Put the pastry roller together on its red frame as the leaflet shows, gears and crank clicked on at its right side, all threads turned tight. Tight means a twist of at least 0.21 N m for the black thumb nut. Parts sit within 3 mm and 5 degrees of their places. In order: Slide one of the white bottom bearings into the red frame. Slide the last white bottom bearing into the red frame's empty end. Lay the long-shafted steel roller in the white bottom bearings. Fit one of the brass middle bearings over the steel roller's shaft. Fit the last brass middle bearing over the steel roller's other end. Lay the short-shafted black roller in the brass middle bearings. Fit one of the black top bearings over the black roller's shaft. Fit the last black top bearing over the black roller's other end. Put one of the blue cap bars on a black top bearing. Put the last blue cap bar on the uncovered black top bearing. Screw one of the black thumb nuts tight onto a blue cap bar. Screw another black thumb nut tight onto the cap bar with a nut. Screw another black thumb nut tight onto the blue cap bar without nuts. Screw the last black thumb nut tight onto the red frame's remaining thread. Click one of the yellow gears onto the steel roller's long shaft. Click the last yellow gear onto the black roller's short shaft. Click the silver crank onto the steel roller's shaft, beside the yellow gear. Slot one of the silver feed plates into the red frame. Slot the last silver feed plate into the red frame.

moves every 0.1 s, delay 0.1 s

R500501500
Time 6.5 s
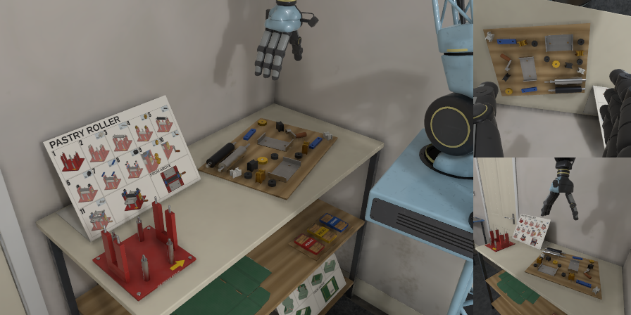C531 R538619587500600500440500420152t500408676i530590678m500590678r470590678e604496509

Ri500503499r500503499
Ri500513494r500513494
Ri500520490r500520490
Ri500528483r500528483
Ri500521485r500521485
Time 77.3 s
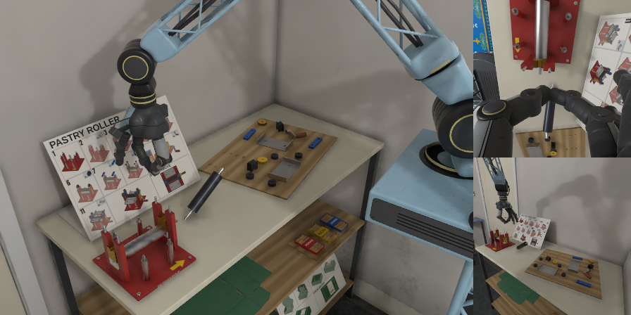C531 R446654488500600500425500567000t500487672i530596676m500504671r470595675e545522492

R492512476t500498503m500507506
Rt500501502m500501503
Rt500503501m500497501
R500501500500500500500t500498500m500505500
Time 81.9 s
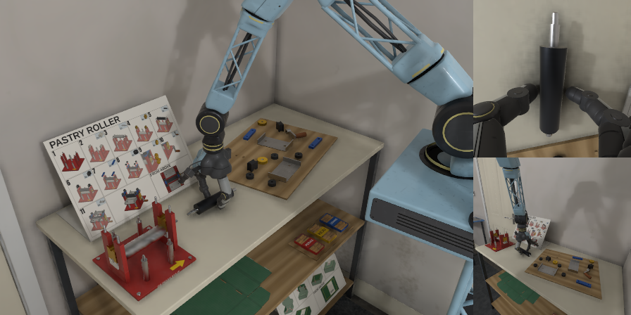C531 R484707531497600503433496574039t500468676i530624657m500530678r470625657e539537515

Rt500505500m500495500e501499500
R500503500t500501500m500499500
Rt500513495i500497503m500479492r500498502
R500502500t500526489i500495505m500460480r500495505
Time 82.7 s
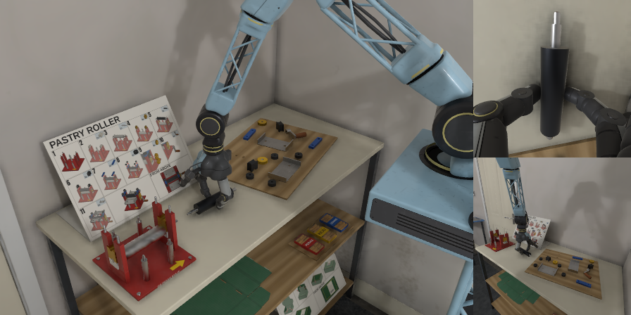C531 R484708531498600503433496574027t500474675i530617663m500524677r470617664e538538516

R500481500i500492505r500492505
R500478500i500492505r500492505
R500479500t500534484i500492505r500496503
R500488500i500492505r500494503
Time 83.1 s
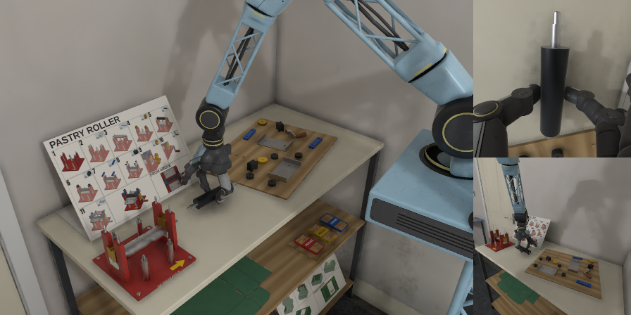C531 R484702531497600503433496574027t500474675i530607670m500524677r470607671e542534515

R500495500i500492504r500497502
Rr500502499
hold
R500499500500499500500i500496501
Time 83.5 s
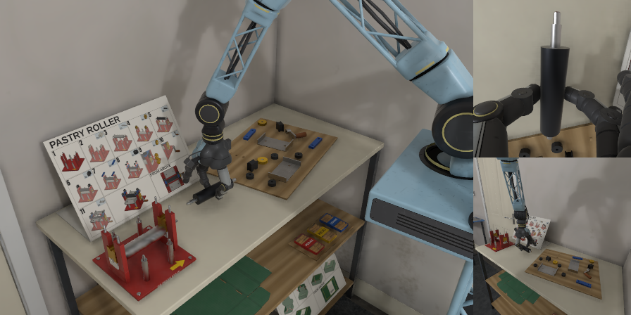C531 R484699531498600503433496574027t500474675i530598675m500524677r470600675e543532514

R496495498500494500500
R490489495500487500500
R483481491499478500500
R477475487499470500500
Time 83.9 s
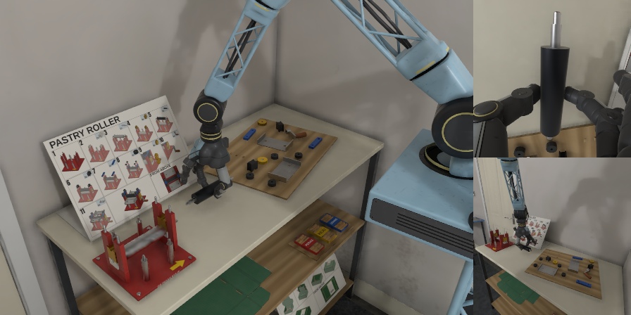C531 R482697530497600503427496568027t500474675i530594676m500524677r470606672e544531515

R471469484499463500500
R468465482500458500500
R466463481500456500500
R466464481499456499500
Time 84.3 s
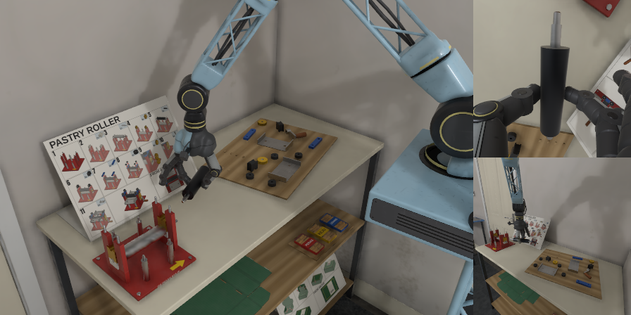C531 R470685524497600501403497523027t500474675i530594676m500524677r470606671e548529519

R466466480499456499500
R468469478499455500500
R472474476500455500500
R476480473500456500500
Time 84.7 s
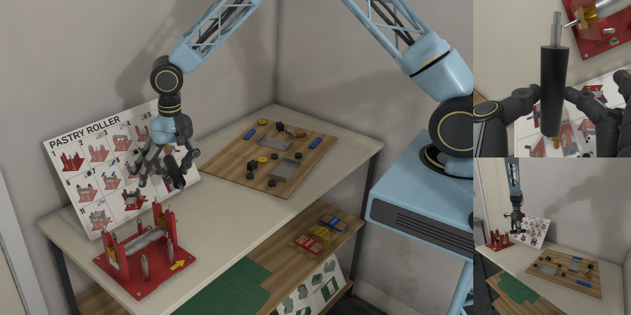C531 R456670516499600498409498459027t500474675i530594676m500524677r470606671e549531523

R480487470500456500500e490513506
R484493468500456500500
R487498466500455500500
R490502463500455500500
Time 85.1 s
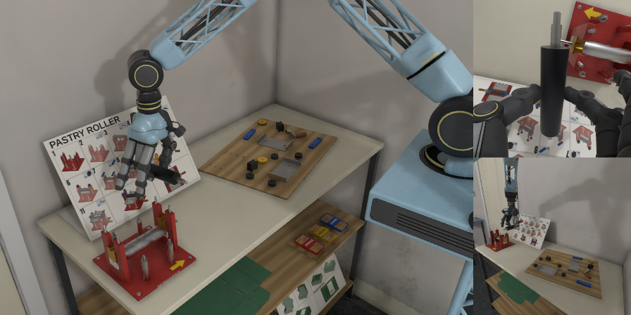C531 R447664503500600498453499412027t500474675i530594676m500524677r470606671e544537525

R492505461500456500500
R493506461501456500500
R494507461501456500500
R493507462500457500500e484519496
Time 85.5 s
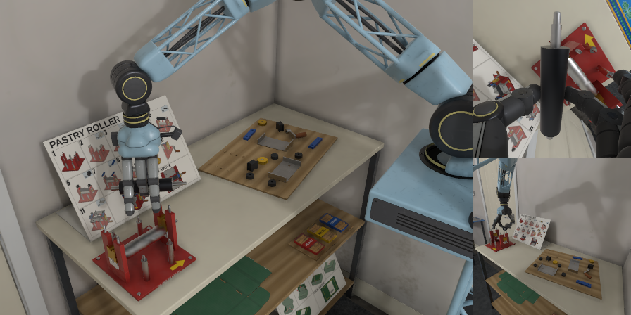C531 R443666488502600500517499401027t500474675i530594676m500524677r470606671e538544524

R494509466500461500500e485519497
R495511473500468500500
R497513482500480501500
R499515492500492501500
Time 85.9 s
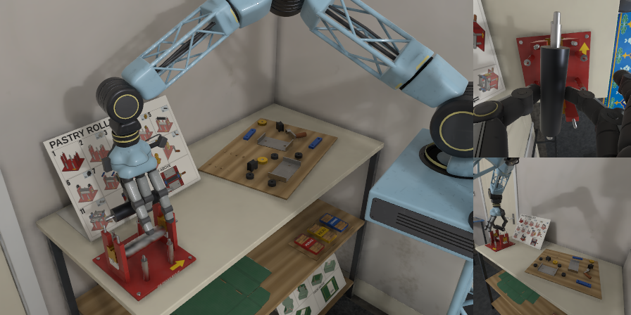C531 R440670474502600501567500426027t500474675i530594676m500524677r470606671e531552522

R501510499500498500500
R501504500
hold
hold
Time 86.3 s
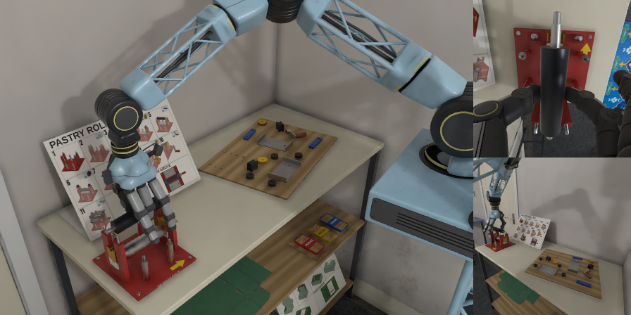C531 R440674471502600502573500432027t500474675i530594676m500524677r470606671e529555521

hold
hold
R500502499
R501505499500499500500
R501511499
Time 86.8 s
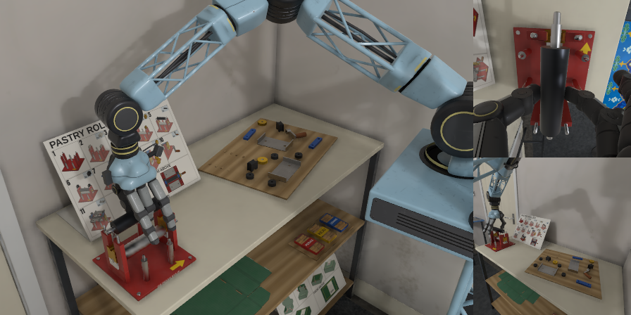C531 R440675471502600502573500431027t500474675i530594676m500524677r470606671e529555521

R500515500
R500515500
R500512500
R501509499
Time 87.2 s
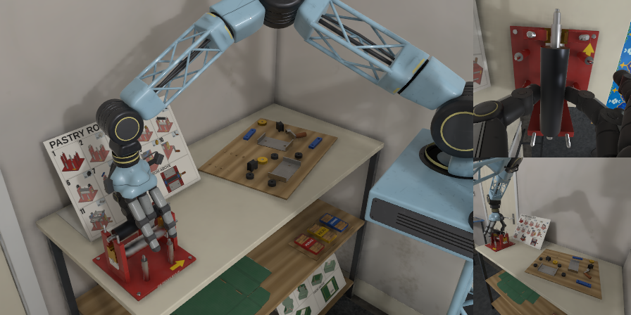C531 R440681471502600502573500432027t500474675i530594676m500524677r470606671e527557521

R501507500
R501505500
R500504501
R500503500
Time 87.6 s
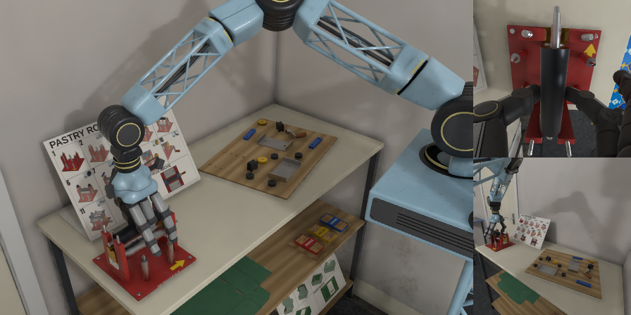C531 R440684471502600502573500432027t500474675i530594676m500524677r470606671e526559521

hold
hold
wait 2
R501502501
R501506501t500526489m500459479r500501499
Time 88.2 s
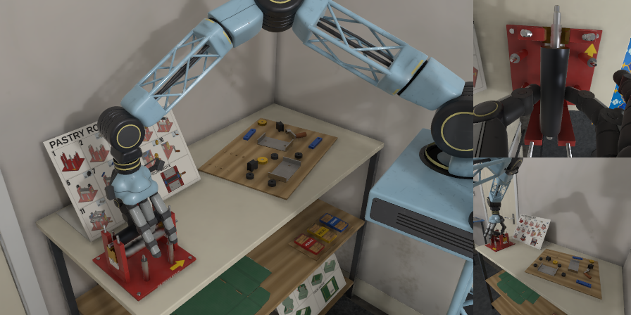C531 R440684471502600502573500432027t500474675i530594676m500524677r470606671e526560520

R500508500t500509497m500485495
R500507499t500499500m500500501r500501500
Rm500501500
hold
